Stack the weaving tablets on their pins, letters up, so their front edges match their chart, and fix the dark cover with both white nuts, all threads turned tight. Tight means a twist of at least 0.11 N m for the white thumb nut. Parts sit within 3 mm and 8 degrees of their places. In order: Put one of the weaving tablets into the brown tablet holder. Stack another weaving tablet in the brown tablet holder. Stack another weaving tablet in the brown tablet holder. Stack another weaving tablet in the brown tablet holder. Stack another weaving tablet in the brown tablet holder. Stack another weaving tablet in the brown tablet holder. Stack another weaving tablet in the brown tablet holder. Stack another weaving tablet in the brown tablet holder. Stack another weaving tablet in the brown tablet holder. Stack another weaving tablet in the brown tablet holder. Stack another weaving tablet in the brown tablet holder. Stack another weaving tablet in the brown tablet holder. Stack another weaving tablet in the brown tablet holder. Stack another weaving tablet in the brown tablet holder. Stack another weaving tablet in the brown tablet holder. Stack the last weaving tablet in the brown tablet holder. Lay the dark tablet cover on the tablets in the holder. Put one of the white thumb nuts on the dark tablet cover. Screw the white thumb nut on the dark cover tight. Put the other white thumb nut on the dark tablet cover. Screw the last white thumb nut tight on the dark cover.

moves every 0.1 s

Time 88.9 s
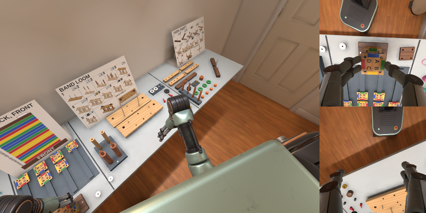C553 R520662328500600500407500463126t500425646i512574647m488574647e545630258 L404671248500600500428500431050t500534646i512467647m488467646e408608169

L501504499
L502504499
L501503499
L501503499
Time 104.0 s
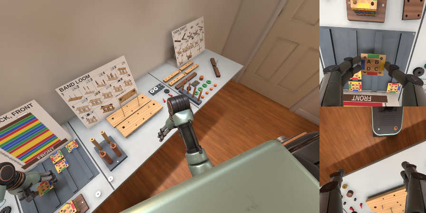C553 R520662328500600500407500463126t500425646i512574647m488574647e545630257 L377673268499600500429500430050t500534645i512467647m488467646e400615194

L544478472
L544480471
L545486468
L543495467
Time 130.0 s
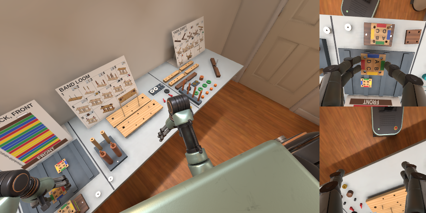C553 R520662328500600500407500463126t500425646i512574647m488574647e545630257 L397666260499600500429500430050t500534646i512467646m488467647e407615182

L523505461
L518508471
L510508483
hold
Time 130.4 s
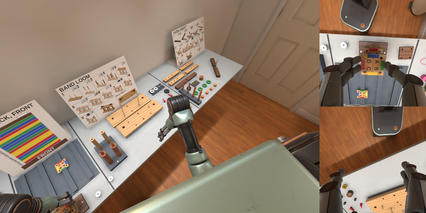C553 R520662328500600500407500463126t500425646i512574647m488574647e545630258 L404669248500600500429500430050t500534646i512467646m488467647e406607169

hold
L501499500
hold
L501500499
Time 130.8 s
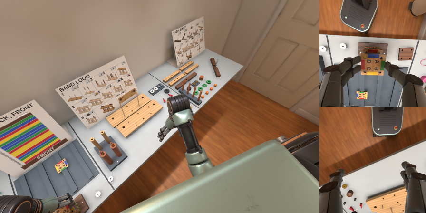C553 R520662328500600500407500463126t500425646i512574647m488574647e545630257 L405669248500600500429500430050t500534646i512467646m488467647e406607168

L502502499500501500500
L502504500
L501505500
L501504499
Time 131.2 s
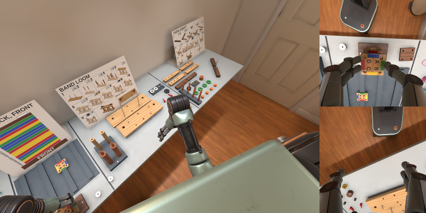C553 R520662328500600500407500463126t500425646i512574647m488574647e545630258 L405671248500600500428500431050t500534646i512467646m488467647e408608169

L501504499
L501503499
L501503499
L501503499
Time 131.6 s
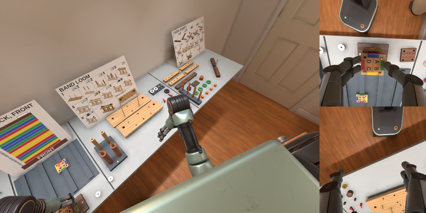C553 R520662328500600500407500463126t500425646i512574647m488574647e545630258 L405673248500600500428500431050t500534646i512467646m488467647e410609169

L501503499
L501505500
L501507500
L501508499t500497500i500502500m500502500
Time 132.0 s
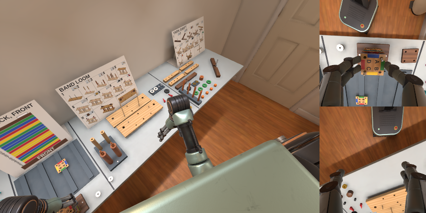C553 R520662328500600500407500463126t500425646i512574647m488574647e545630257 L405675248500600500428500431050t500534646i512467646m488467647e412611169

L501505499t500501500i500501500m500501500
Lt500502500i500498500m500498500
Lt500503500i500497500m500497500
Lt500503500i500495500m500495500
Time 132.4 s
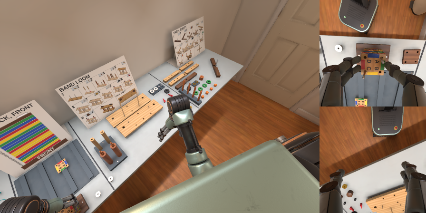C553 R520662328500600500407500463126t500425646i512574647m488574647e545630257 L405677248500600500428500431054t500536646i512465646m488465647e414612169

Lt500505500i500495500m500495500
Lm500496500
hold
L498496502
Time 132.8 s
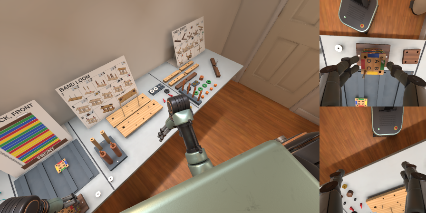C553 R520662328500600500407500463126t500425646i512574647m488574647e545630257 L405677248500600500428500431063t500541646i512461646m488461647e414612169

L492490508
L484486517
L475487526
L469491534
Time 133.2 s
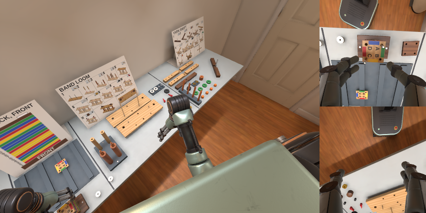C553 R520662328500600500407500463126t500425646i512574647m488574647e545630258 L398673254500600500428500431063t500541646i512461646m488461647e408612176

L468498538
L471505540
L474510541
L477513542
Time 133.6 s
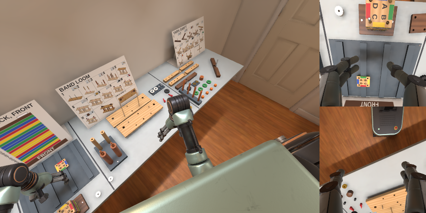C553 R520662328500600500407500463126t500425646i512574647m488574647e545630257 L386674271501600500428500431063t500541646i512461646m488461647e408620194

L478514542
L477514542
L478513540
L481511535
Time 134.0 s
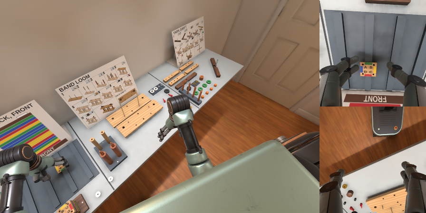C553 R520662327500600500407500463126t500425646i512574647m488574647e545630257 L377680288501600499428500431063t500541646i512461646m488460647e410622216

L486508526
L491505516
L496501507
hold
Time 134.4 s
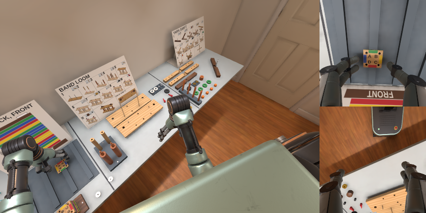C553 R520662327500600500407500463126t500425646i512574647m488574647e545630257 L372683296500600499428500431063t500541646i512461646m488460647e410621226

hold
L501499499
L501502499
L501506499
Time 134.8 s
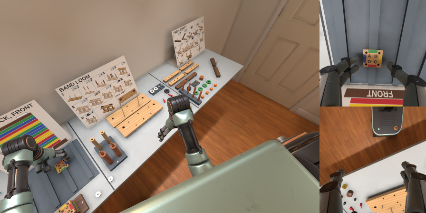C553 R520662327500600500407500463126t500425646i512574647m488574647e545630257 L372684296500600500428500431063t500541646i512461646m488460647e410621226

L501511499
L501513499
L502513499
L501511499
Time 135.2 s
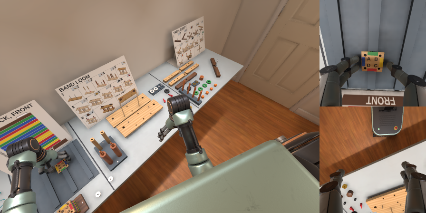C553 R520662327500600500407500463126t500425646i512574647m488574647e545630257 L372689296500600500428500431063t500541646i512461646m488460647e411621227

L501508499
hold
hold
Lt500497500i500503500m500503500
Lt500495500i500505500m500505500
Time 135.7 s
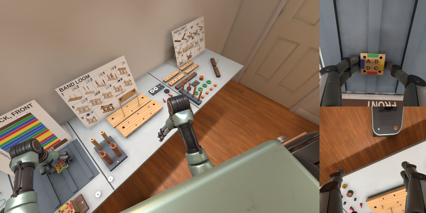C553 R520662327500600500407500463126t500425646i512574647m488574647e545630257 L372691296500600500428500431063t500541646i512461646m488461647e411621227

Lt500495500
Lt500495500i500505500m500505500
Lt500495500i500505500m500505500
Lt500498500i500501500m500501500
